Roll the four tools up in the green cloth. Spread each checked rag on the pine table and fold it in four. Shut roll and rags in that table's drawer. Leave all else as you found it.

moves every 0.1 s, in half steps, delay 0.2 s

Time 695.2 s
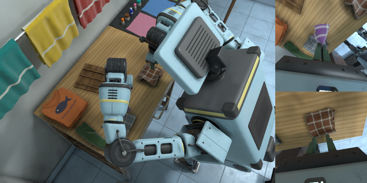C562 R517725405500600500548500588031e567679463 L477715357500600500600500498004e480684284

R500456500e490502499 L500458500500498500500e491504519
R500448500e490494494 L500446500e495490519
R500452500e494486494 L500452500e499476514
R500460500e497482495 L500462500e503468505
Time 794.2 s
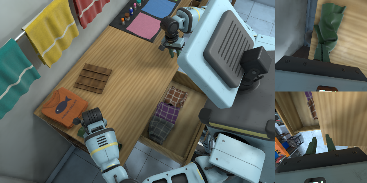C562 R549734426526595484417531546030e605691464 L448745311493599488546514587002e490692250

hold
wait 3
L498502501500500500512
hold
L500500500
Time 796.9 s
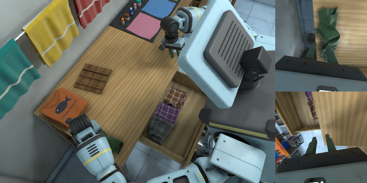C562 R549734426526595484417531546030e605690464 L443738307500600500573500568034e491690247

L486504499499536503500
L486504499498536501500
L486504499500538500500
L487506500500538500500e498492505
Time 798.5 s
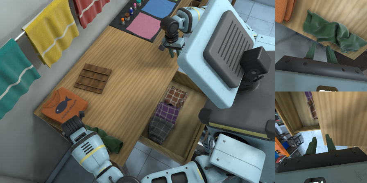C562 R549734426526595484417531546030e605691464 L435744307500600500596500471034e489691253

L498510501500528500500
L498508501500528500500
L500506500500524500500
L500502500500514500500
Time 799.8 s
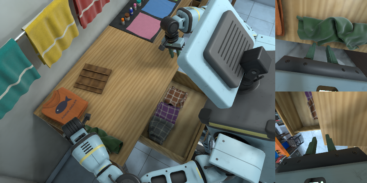C562 R549734426526595484417531546030e605690464 L433751308500600500584500446034e489693255

L501514502
L501510502
hold
L500502500
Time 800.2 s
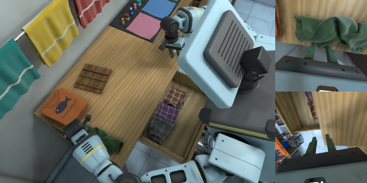C562 R549734426526595484417531546030e605691464 L433754308500600500584500446034e489695255

hold
hold
hold
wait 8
L500500500500500500495
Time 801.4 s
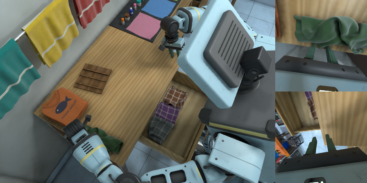C562 R549734426526595484417531546030e605690464 L433754308500600500584500446034e489695255

hold
L500500500500500500497
hold
L500500500500500500495
hold
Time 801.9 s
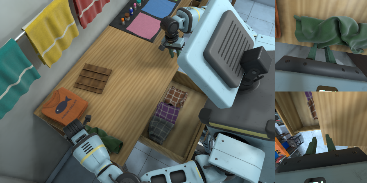C562 R549734426526595484417531546030e605690464 L433754308500600500584500446027e489695255

L500500500500500500495
hold
L500500500500500500496
hold
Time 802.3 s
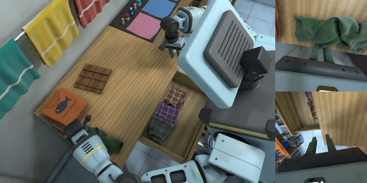C562 R549734426526595484417531546030e605690464 L433754308500600500584500446017e489695255

hold
hold
L500500500500500500496
hold
L500500500500500500497
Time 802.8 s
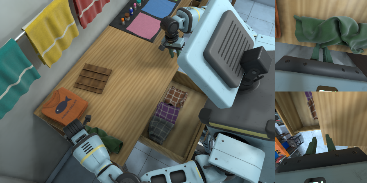C562 R549734426526595484417531546030e605690464 L433754308500600500584500446008e489695255

hold
L500500500500500500497
hold
hold
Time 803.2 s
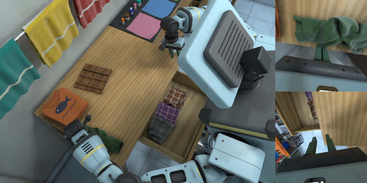C562 R549734426526595484417531546030e605690464 L433754308500600500584500446002e489695255

L500500500500500500505
L500498500
hold
hold
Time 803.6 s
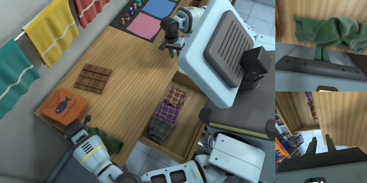C562 R549734426526595484417531546030e605690464 L433754308500600500584500446002e489695255

hold
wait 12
L500496500500486500500
L501490502500472500500
L499484503500466500500
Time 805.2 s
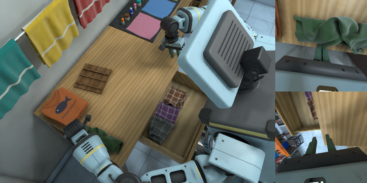C562 R549734426526595484417531546030e605690464 L433754308500600500586500450002e489695255

L499478503500466500500
L500474504500466500500
L500472504500466500500
L498474505500466500500
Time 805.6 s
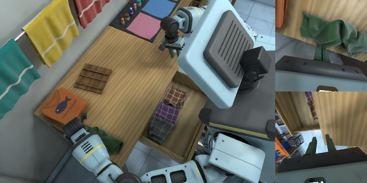C562 R549734426526595484417531546030e605690464 L433750308500600500595500470002e489693255

L498474505500466500500
L500476509500464500500
L502476512500462500500e496484509
L502476517499462498500
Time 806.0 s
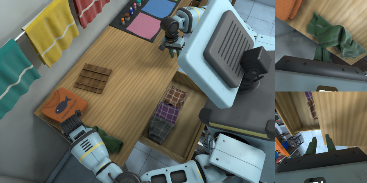C562 R549734426526595484417531546030e605690464 L433744310500600500600500496002e489692256

L503476521502462499500
L504476528502462499500
L505476529500462500500
L507480530500462500500
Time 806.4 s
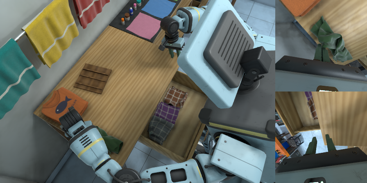C562 R549734426526595484417531546030e605691464 L434739314500600500597500526002e488689260

L507484530500462500500
L506488531500462500500
L505492529500462500500
L505496527500462500500
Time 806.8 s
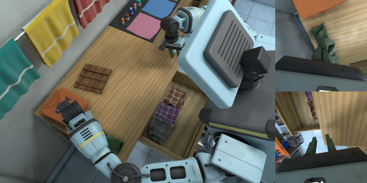C562 R549734426526595484417531546030e605690464 L435735321500600500585500552002e487688265

L505500527500464500500
L505502527500464500500e499496519
L505504527502464499500e500496516
L504504525502464499500
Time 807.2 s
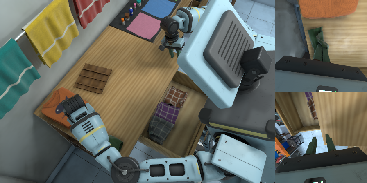C562 R549734426526595484417531546030e605691464 L436734327500600500567500574002e487688270

L507508526500464500500
L507508526500464500500
L507508526500464500500
L508510527500464500500
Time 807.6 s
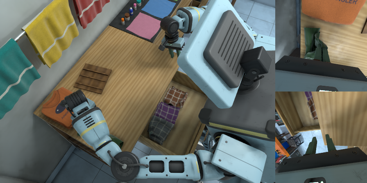C562 R549734426526595484417531546030e605691464 L438736333500600500541500591002e486688274

L510510526500464500500
L513510527500464500500
L513510527500464500500
L516514530502466499500
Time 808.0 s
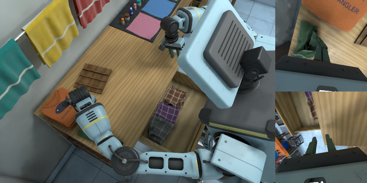C562 R549734426526595484417531546030e605691464 L440738339500600500514500599002e487690278

L520520532502468499500e501506518
L522526536500470500500
L524530539500470500500
L525532537500470500500
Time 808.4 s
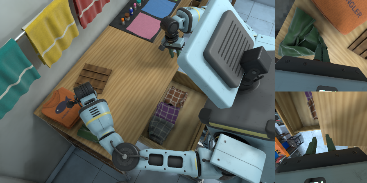C562 R549734426526595484417531546030e605690464 L443741345500600500492500600002e487692282

L523528533500470500500
L516520525500470500500
L510516518502470499500
L505508509502482499500
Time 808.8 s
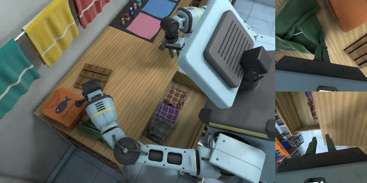C562 R549734426526595484417531546030e605690464 L448748353500600500469500595002e488695287

L501502502500494500500
hold
hold
hold
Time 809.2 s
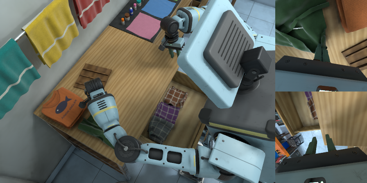C562 R549734426526595484417531546030e605690464 L449749354500600500459500591002e488696288

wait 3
R500500504502500504500 L505500504502500499500
R499500507504500507500 L508500510504500498500
R499500514505500509500 L513502516504500498500
R499498519506500511500 L520502523504500498500
R502498524505500509500 L523504530505500497500
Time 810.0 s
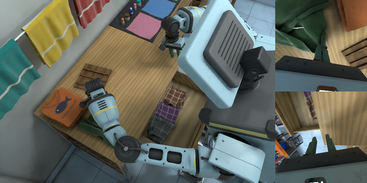C562 R549734427523596486416527547030e607690465 L450749355501600502459499591002e489697288

R501498527507500508500 L527504533e503500514
R500498530505500509500 L529504537504500498500
R501496531505498509500 L531502540505500497500
R502498533505500509500 L534504541
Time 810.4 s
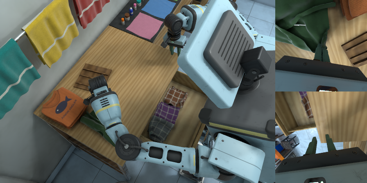C562 R549734432517598490414519548030e612689466 L456750362502600504459497591002e489697292

R500498534506500511500 L534502541504500498500
R501498531507500508500 L533502539505500497500
R502496529507500508500 L531502536505500497500
R500496525505500509500 L531500536505502497500
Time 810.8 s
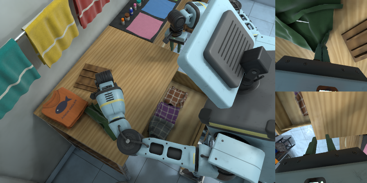C562 R549733441509599495413511548030e617689467 L464750372504600508459495591002e491699297

R500498521505500509500 L532500537505502497500
R499500514505500509500 L534500541505502497500e507498521
R499500510505500509500 L536502542505502497500
L538500545505502497500
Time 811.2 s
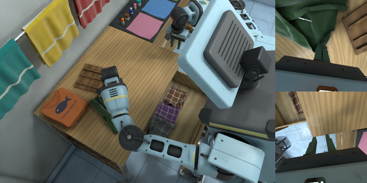C562 R549733445503600498412503548030e621689467 L471751380507599512460492591002e492700301

R501498502501500502500 L539500547507502496500
L542500548507502496500
R500500500 L541500546505502497500
L541500546506502499500
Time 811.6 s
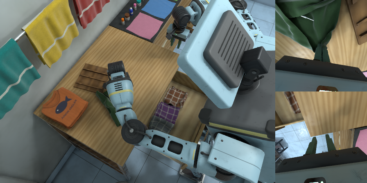C562 R549733446500600500412500548030e622689468 L480751390509598516461489592002e495701308

L540500544506502499500
L537500543505502497500
L534500541505502497500
L532500537505504497500e514496522
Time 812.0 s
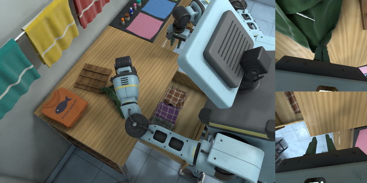C562 R549733446500600500412500548030e622689468 L488751400511597519462486592002e499702315

L529500532508504498500
L524498528508502498500
L521500522505502497500
L516500516505502497500
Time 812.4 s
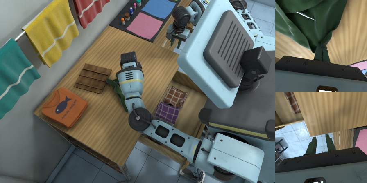C562 R549733446500600500412500548030e622689468 L494751407513596523464483592002e502702319

L510500510505502497500
hold
hold
hold
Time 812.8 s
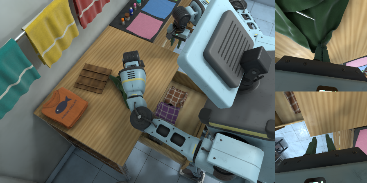C562 R549733446500600500412500548030e622689468 L497751410515595526465480592002e502703320

hold
L506500503502502499500
L515500506503506501500
L525500509503508501500
L534500511503508501500
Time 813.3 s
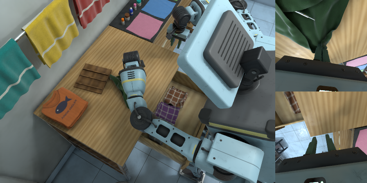C562 R549733446500600500412500548030e622689468 L498751411516595527467479592002e503703320

L542500514503506501500
L546500514504506503500
L549500510504508503500
L547500506503508501500
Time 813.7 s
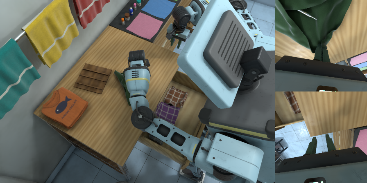C562 R549733446500600500412500548030e622689468 L507751413516594528472477593002e504705321

L544500501502506499500
L538500495503508501500e496502493
L533500489504510503500
L528498485502514504500
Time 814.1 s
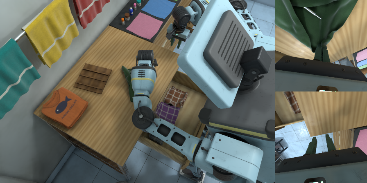C562 R549733446500600500412500548030e622689468 L517751414517594529478475594002e504706321

L528500480500514504500
L528500480503514505500
L529502482503516505500
L529502482500516504500
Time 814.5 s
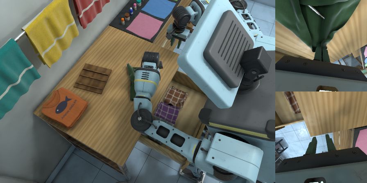C562 R549733446500600500412500548030e622689468 L524751409517594529490472596002e503707318

L528500480500516504500
L527500478500516504500
L525502475501516506500
L520502471499518507500
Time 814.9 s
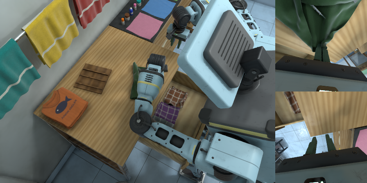C562 R549733446500600500412500548030e622689468 L530751405517595528503472596002e502708316

L516500466499518507500e488492482
L514500463499518507500
L510502467499520507500
L505502477498518505500
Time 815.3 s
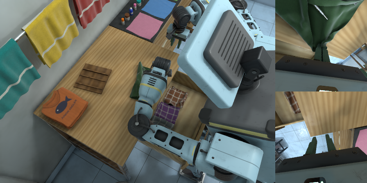C562 R549733446500600500412500548030e622688468 L533751397515596525518472594002e499707312

L500500488497510504500
hold
L500500500500502500500
hold
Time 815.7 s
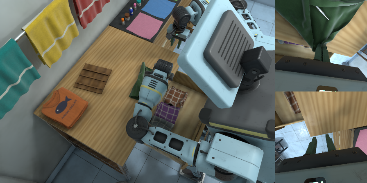C562 R549733446500600500412500548030e622688468 L534751395514596523525474593002e498707311

hold
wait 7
L501502502
L501506502
L500508500
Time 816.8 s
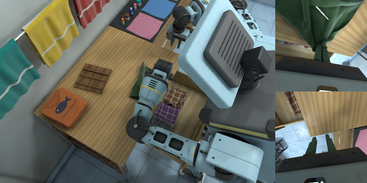C562 R549733446500600500412500548030e622688468 L534751395515596524525473593002e498707311

L499506498500500500511
hold
hold
hold
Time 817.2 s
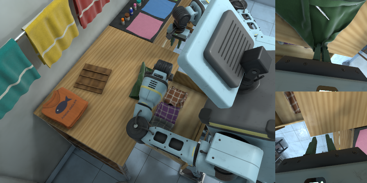C562 R549733446500600500412500548030e622688468 L534753395515596524525473593013e498708310

L501500502500500500505
hold
L500496500
L501484497499502503500
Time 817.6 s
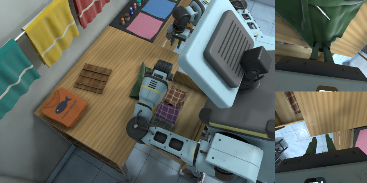C562 R549733446500600500412500548030e622688468 L534753395515596524525473593018e499708311

L500474496
L501462493499504503500
L500456491496506502503
L499456489496504502500
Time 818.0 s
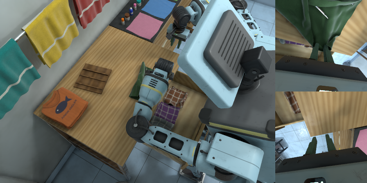C562 R549733446500600500412500548030e622688468 L534746394513597522528475593019e498705311

L496464489497506504500
L492472486498516505500
L489480483498526505500e492478493
L484484479497530506500e489478488
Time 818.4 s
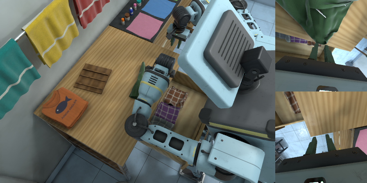C562 R549733446500600500412500548030e622688468 L533739391512597520535477591021e497700311

L480484472498530508504
L475486466498530508500
L469486464497530506500
L467488461497530506500
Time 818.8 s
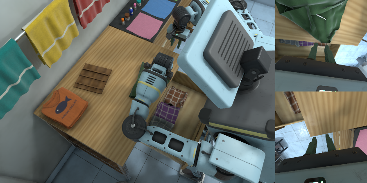C562 R549733446500600500412500548030e622689468 L528735385511598515558481579025e494696307

L466490459498530508500
L464490458498530508500
L464492458498530508504
L462494459497530506500
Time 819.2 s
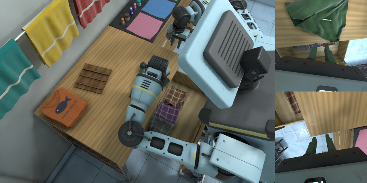C562 R549733446500600500412500548030e622689468 L521733377509599512574486566025e491694299

L463494461497530506503e489486463
L465496465498528508500
L467498465498528508500
L468500467498532505500
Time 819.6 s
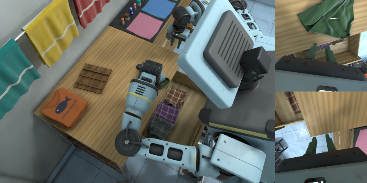C562 R549733446500600500412500548030e622689468 L513732368505599509587491548030e488691291

L468500470497534504500
L465502469497534504500
L464500467497534504500
L464502467497534504500
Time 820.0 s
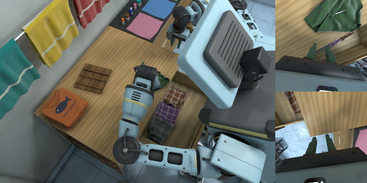C562 R549733446500600500412500548030e622689468 L506732361504600506597495524030e487691284

L462502468497534504500
L461502471497534504500
L462502473497534504500
L465502474497534504500e499490473
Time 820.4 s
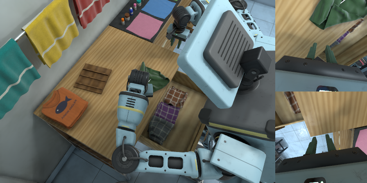C562 R549733446500600500412500548030e622689468 L497732354503600504600497498030e487691277

L469502476498534501500
L473502480498534501500
L478504485497534504500
L484502488498534505500
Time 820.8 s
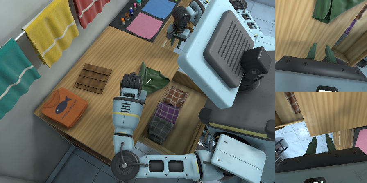C562 R549733446500600500412500548030e622689468 L490733349502600502596498472030e487690272

L491500491497532504500
L495500496498520501500
L498500501
hold
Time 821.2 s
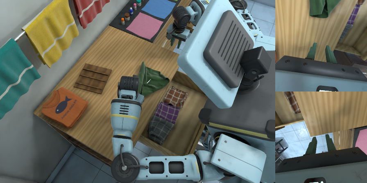C562 R549733446500600500412500548030e622689468 L488733347500600500588500452030e487689271

hold
R496502493 L502502508
R492504481 L504504520
R486508466 L508506535
R481510453 L511508549
